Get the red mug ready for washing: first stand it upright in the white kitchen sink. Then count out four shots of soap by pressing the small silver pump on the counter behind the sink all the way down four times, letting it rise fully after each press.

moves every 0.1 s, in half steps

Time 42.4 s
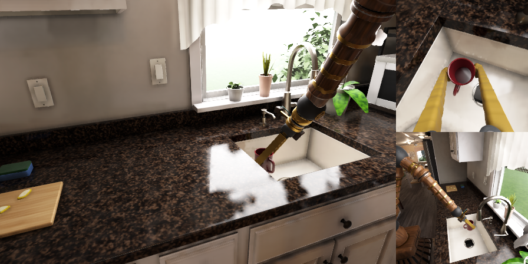C524 R562641492462586535567500574084

R501586498
R501570498
R501548498
R501532498
R501522498
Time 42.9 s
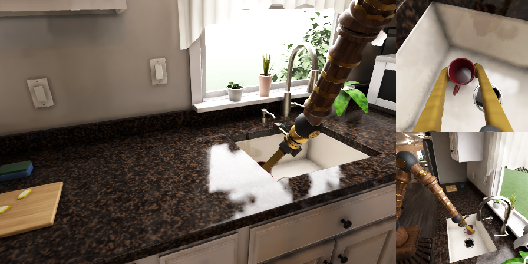C524 R562660492462586535567500574084

R500518500
hold
R500502500
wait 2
R498502499500500500532
hold
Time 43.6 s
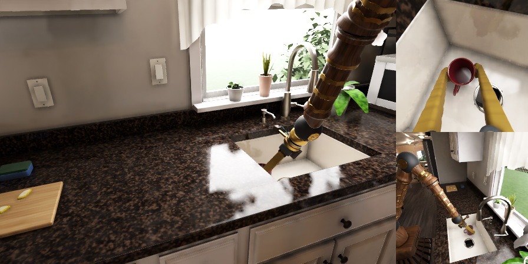C524 R562661492462585535567500574084

hold
hold
hold
hold
hold
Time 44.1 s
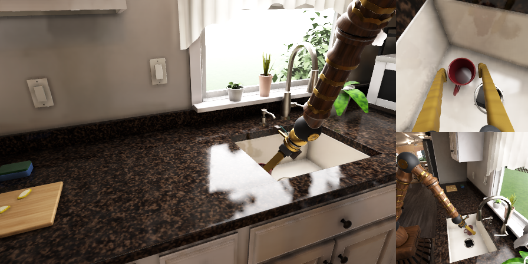C524 R562662492462585535567500574115

hold
hold
hold
R501474498
R503446499
R504424498
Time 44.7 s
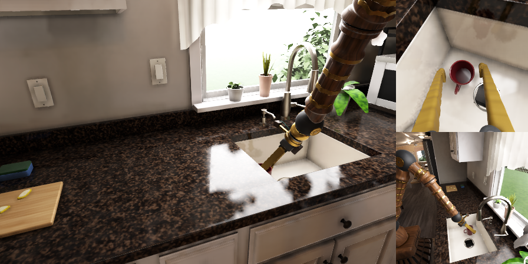C524 R562656492462585535567500574116

R505416496
R504418498500502500500
R502426501500506500460
R501418503500512500460
R502400505500516500460
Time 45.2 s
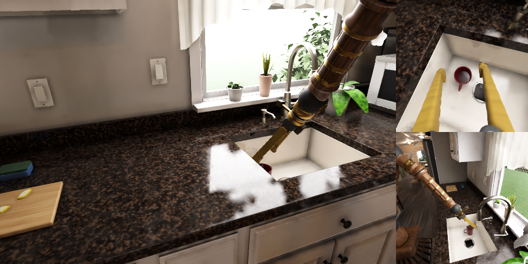C524 R563634492463585537571500570116

R503390506500520500500
R504388509500522500460
R505390516502524501460
R508394527502528501460
R510404543502530501460
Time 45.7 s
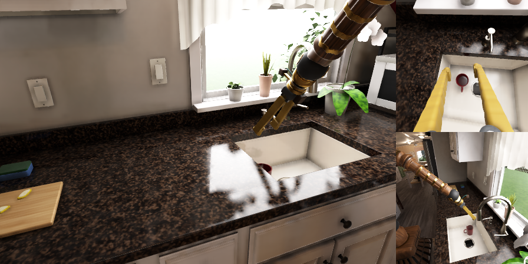C524 R565602497473585546586499551076

R511416557502532501460
R517436576502534501460
R520452594502534501460
R521474604502532501460
R521492609502528501460
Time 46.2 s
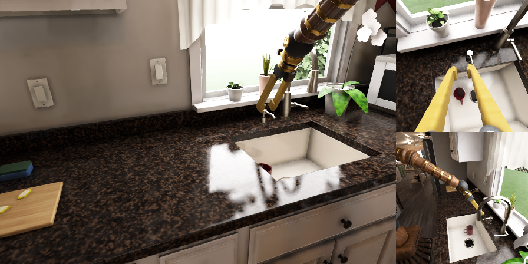C524 R570589520487585551597500524031

R519504608504524500465
R520510603504520500500
R517510583504516500500
R514508561503510499500
R506504533503506499500
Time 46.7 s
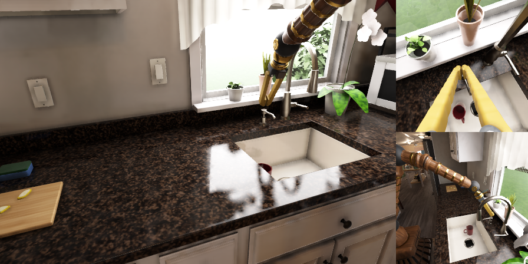C524 R574591543494585553600500510000

hold
hold
R500498500
R500500500
R499510502
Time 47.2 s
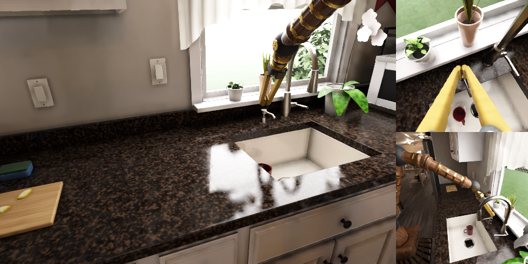C524 R574591543495584554600500509000

R497522501
R497528501
R498528499
R501524498
R500520500
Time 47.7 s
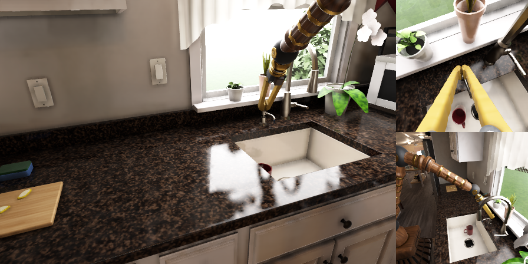C524 R573597543495584554600500509000

R500518500
R500516500
R500514500
R500514500
R500514500
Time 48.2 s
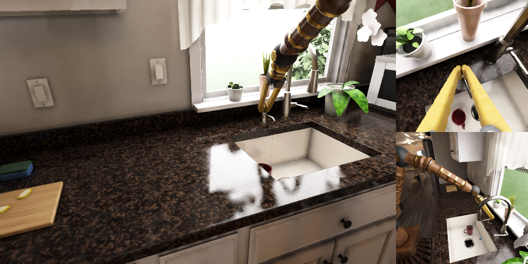C524 R573600543495584554600500509000

R500516500
hold
hold
hold
hold
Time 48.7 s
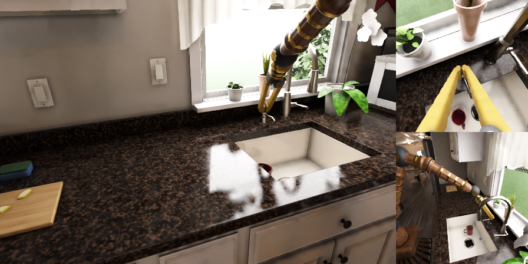C524 R573600543495584554600500509000

hold
R500512500
R500498500
R500480500
R500468500
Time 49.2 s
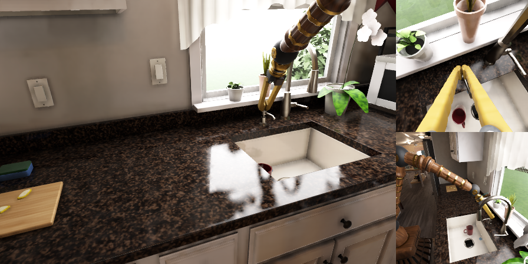C524 R573596543495584554600500509000

R500472500
R500488500
R500504500
R500516500
R501520498
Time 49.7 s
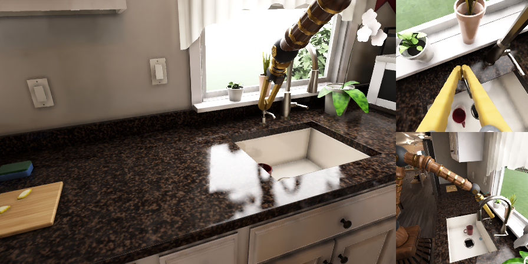C524 R573596543495584554600500509000

R500522500
R500522500
R500520500
R500516500
R500514500
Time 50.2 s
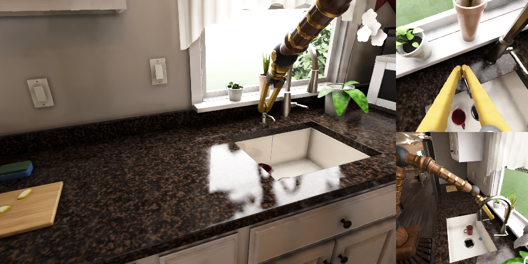C524 R574600543495584554600500509000

R500510500
R500496500
R500480500
R500470500
R500472500
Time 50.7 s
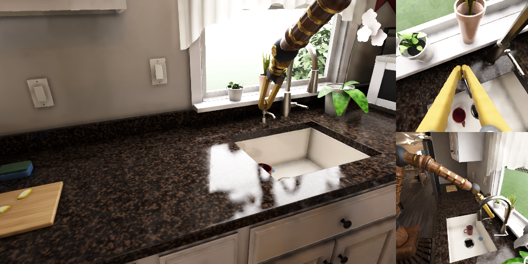C524 R574595543495584554600500509000

R500486500
R500504500
R500518500
R500522500
R500522500
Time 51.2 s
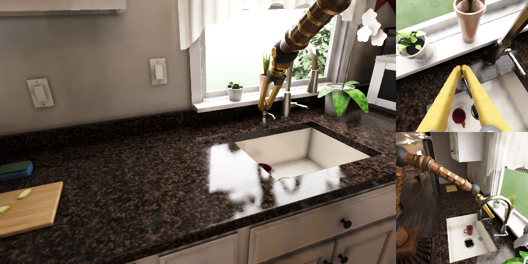C524 R574597543495584554600500509000

R500522500
R500518500
R500516500
R500514500
hold
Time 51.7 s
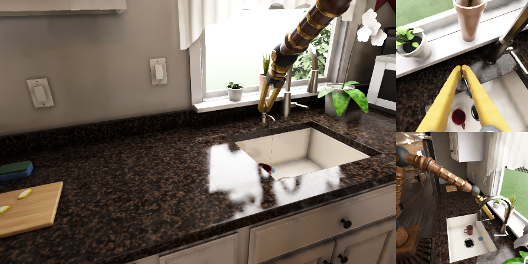C524 R574600543495584554600500509000

R500496500
R500478500
R500470500
R500472500
R500488500
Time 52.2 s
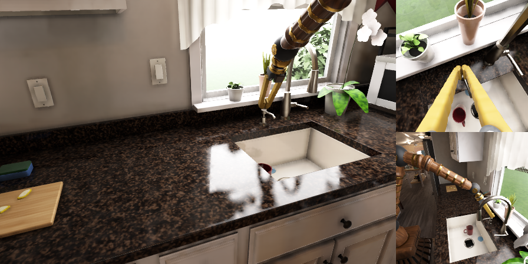C524 R574594543495584554600500509000

R500504500
R500518500
R500520500
R500522500
R500522500
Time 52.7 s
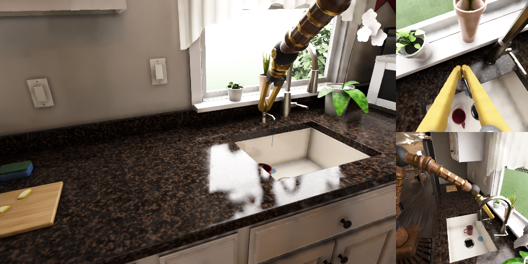C524 R574598543495584554600500509000

R500518500
R500516500
R500514500
R500514500
hold
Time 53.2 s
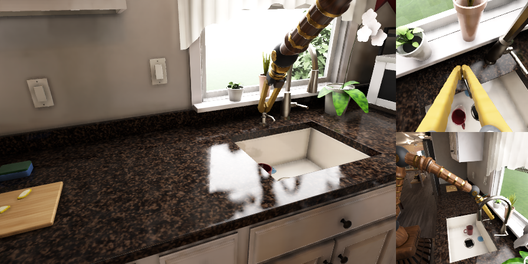C524 R574600543495584554600500509000

hold
hold
R500490500
R500464500500500500540
R498442492498500499540
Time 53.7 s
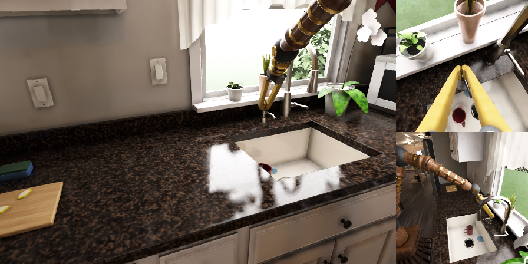C524 R574595543495584554600500509000

R497432477498500499540
R494432450498500499540
R491440423497500501540
R488446408497500501540
R488446404497500501540
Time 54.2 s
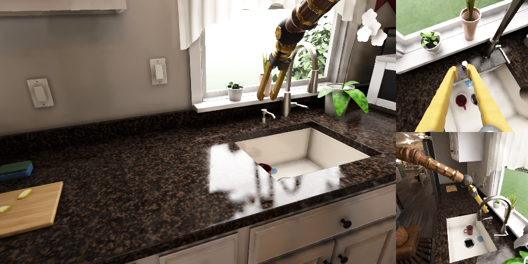C524 R571580528495585553600500509033

R488448404497500501540
R487450410496500500540
R488462429496500500540
R494474450496500500540
R498486476498500499540
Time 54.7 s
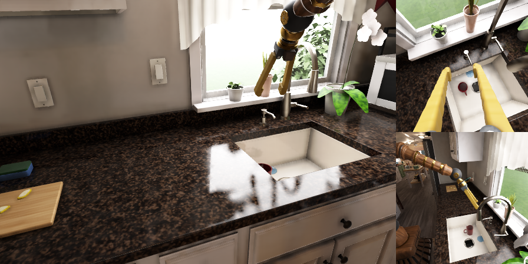C524 R569568506495585552600500509082

R498496492498500499540
R499500497497500501540
R500500500497500501540
R500498500500498500535
hold
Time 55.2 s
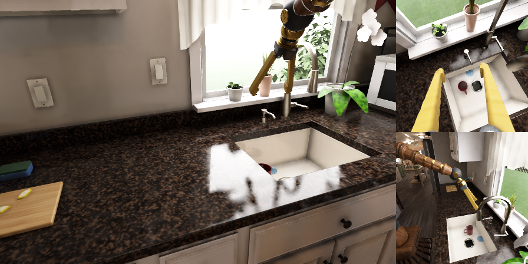C524 R568568506495586551600500510127

R500498500500500500500
hold
hold
hold
hold
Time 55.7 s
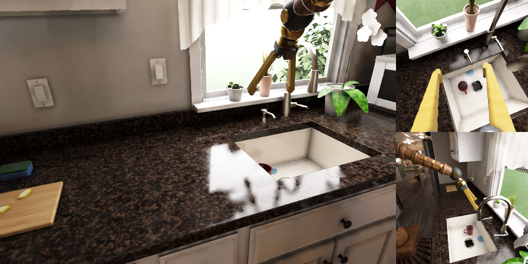C524 R568568506495586551600500509140

hold
hold
hold
hold
hold
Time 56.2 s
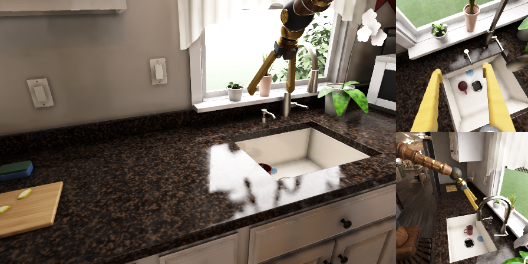C524 R568568506495586551600500509140

hold
hold
hold
hold
hold
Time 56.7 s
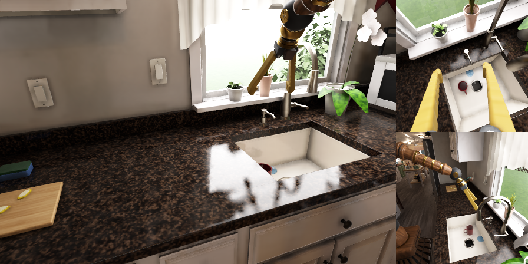C524 R568568506495586551600500509140

done
